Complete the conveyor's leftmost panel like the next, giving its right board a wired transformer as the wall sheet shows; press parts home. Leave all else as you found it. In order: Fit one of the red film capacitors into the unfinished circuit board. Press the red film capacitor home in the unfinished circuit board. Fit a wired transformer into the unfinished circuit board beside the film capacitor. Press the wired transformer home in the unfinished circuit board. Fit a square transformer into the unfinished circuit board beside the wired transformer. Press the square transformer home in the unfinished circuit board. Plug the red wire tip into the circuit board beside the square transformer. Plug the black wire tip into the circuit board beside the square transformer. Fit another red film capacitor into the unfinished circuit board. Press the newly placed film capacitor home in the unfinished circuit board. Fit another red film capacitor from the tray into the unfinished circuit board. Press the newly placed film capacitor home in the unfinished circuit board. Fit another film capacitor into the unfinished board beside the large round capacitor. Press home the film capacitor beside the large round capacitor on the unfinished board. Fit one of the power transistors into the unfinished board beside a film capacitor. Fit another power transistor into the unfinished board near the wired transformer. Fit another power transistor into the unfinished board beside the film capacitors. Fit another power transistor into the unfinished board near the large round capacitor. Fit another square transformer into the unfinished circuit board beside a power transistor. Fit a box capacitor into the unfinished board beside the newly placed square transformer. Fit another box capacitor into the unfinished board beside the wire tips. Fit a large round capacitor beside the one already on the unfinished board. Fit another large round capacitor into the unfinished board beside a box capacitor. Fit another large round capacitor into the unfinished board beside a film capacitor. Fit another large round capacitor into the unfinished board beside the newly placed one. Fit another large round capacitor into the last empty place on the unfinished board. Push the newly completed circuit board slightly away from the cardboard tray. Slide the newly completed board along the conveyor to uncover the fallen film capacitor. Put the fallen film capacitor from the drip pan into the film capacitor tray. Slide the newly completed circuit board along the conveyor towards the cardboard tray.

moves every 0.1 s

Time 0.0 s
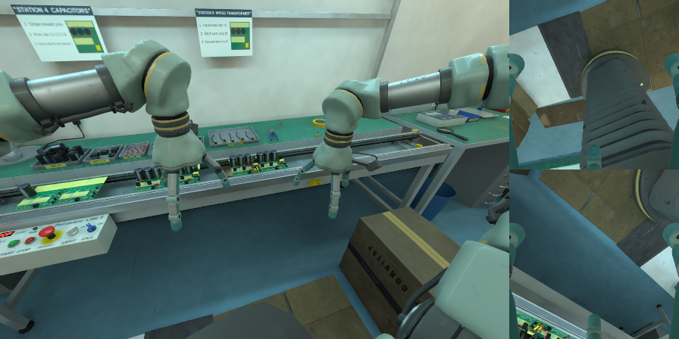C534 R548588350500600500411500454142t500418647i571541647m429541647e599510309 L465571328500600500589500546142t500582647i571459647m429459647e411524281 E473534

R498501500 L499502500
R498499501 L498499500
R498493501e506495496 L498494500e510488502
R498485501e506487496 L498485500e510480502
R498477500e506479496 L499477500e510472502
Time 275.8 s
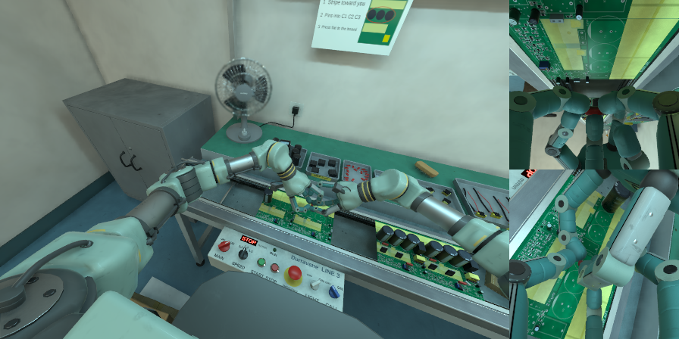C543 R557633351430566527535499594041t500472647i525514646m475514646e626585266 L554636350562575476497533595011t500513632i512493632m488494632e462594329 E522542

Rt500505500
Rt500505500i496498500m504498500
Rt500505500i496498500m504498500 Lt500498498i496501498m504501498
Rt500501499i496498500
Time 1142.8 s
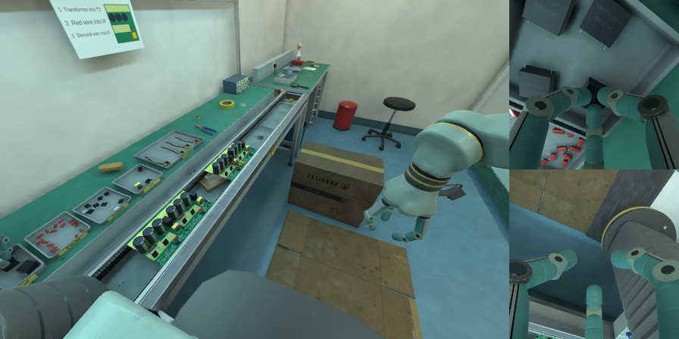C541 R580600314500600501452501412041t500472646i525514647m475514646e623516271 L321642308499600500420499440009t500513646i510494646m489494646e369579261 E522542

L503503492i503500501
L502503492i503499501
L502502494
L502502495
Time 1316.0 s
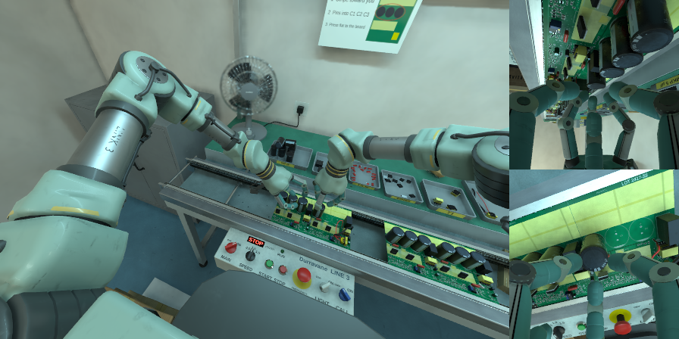C543 R563632350501600502535501406031t500477645i520513646m481513645e599542289 L539625350568573498466534588035t500526646i522487647m478487647e458532335 E522542

Rt500497501m497501501
Rt500498501i502500501m498500501
Rm498500501
hold
R503497496t500496500i503501500m497502500 L499498496502502502500t500502500i502499500m498499500
R504488494m497502500 L492495493505505505500
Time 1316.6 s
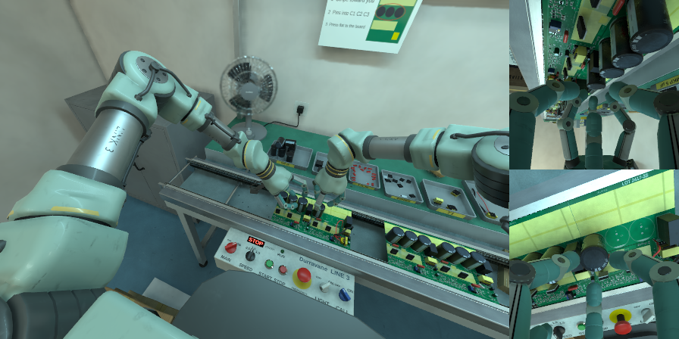C543 R562631350501600502535501406036t500474646i523513647m477513647e599541289 L539625350568573498467534588036t500526646i522487647m478487647e458531334 E522542

R505480492 L486491490507508507500e468489494
R506475491 L484489487507509508500e461492494
R509476484 L481489485507512510500e455498495
R513478473 L476487484509514513500e450497493
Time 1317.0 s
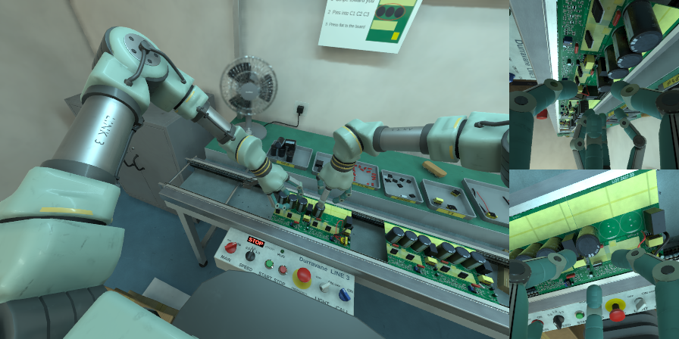C543 R564623347501600502535502406042t500471646i525514647m475515647e602535286 L532622346560580497474523594039t500528646i524486647m476486647e458523332 E522542

R519480463 L470485484512517515500e447494491
R523480455499500500500 L466483483513518516500e444494489
R524478452 L463482482512520517500e443495488
R524478451 L462482481511522518500e444496487
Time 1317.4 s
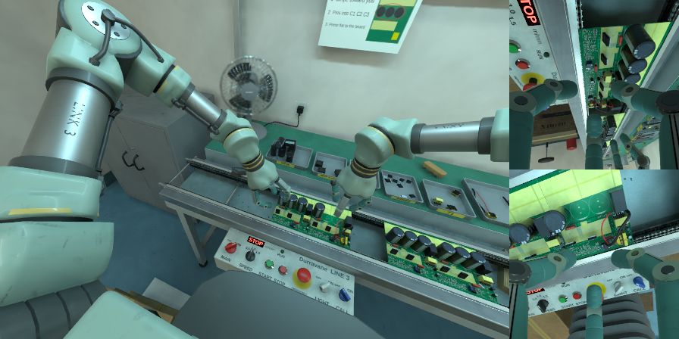C543 R570615332501600502535501406042t500471646i525514647m475515647e614525276 L518616341543590498493505600039t500528646i524486647m476486647e451514327 E522542

R524478452499499500500 L461482481510523518500e447497486
R524478452 L461482481508523518500e450496485
R524478452 L461482481506523518500e453496485
R525478452499500500500 L461482481505524519500e456496484
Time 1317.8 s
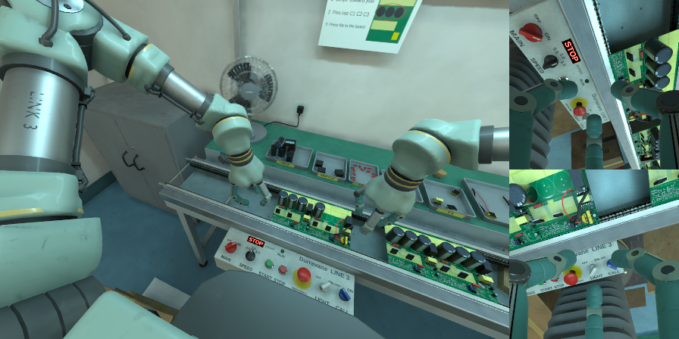C543 R578606315501600501536501407042t500471646i525514647m475515647e625516261 L502609335521598499523496597039t500528646i524486647m476486647e443507322 E522542

R524479455 L463483482504523518500e457498485
R520483462499500501500e500486488 L470486485502519515500e458503488
R515488473e496492499 L479490490501513511500e460508491
R509494486e489495512 L490495495
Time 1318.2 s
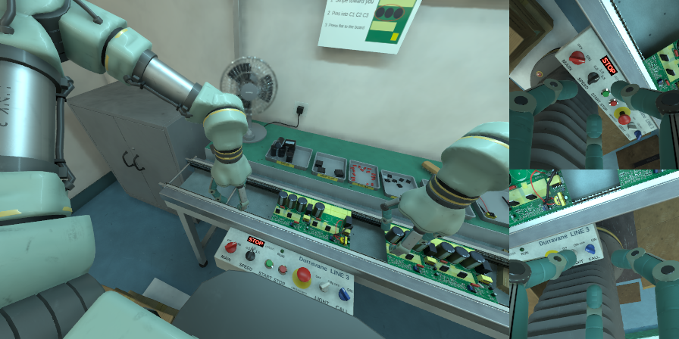C543 R585599301500600501536501407042t500471646i525514647m475515647e634514247 L490603330503600500547499588039t500528646i524486647m476486647e439504319 E522542

L497499499500502503500
hold
hold
hold
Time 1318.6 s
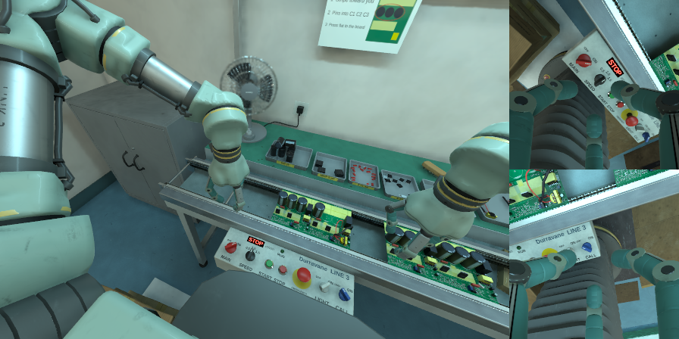C543 R585599299500600500536500407042t500471646i525514647m475515647e635514245 L488603329500600500549500587039t500528646i524486647m476486647e439504318 E522542

hold
hold
R504500500 L502501501
L501501502
hold
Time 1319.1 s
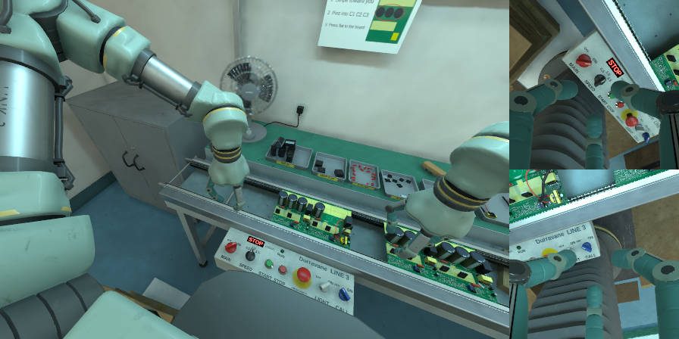C543 R586599299500600500536501407042t500471646i525514647m475515647e635514245 L488603330500600500549500587039t500528646i524486647m476486647e439504319 E522542

hold
hold
hold
B500500497
B500500488
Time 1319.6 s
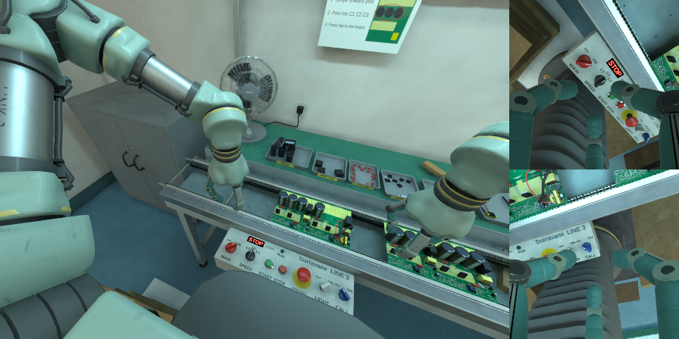C543 R586598299500600500536500407042t500471646i525514647m475515647e636514245 L488603330500600500549500587039t500528646i524486647m476486647e439504319 E522542

B499501477
B499501465
B499501455
B499501446
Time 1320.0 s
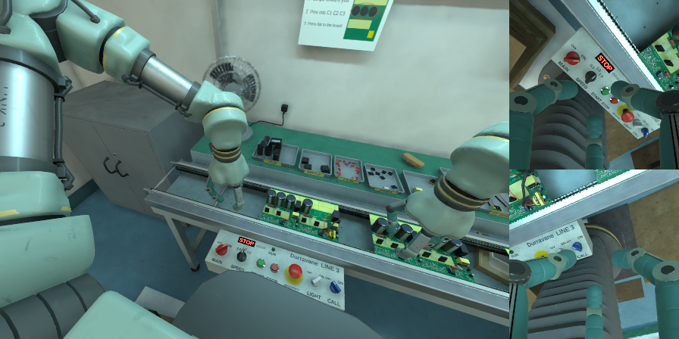C543 R586598299500600500536500407042t500471646i525514647m475515647e636514245 L488603330500600500549500587039t500528646i524486647m476486647e439504319 E522542

B499502438
B499502431
B498502426
B498502422
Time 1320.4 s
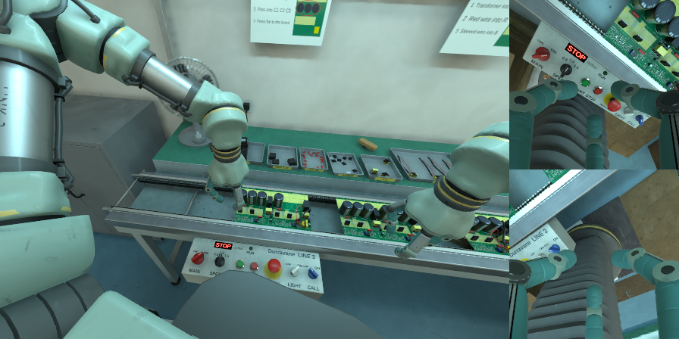C543 R586599299500600500536500407042t500471646i525514647m475515647e636514245 L488603330500600500549500587039t500528646i524486647m476486647e439504318 E522542

R503500499 B498502419
B499502418
B498502419
B498502422
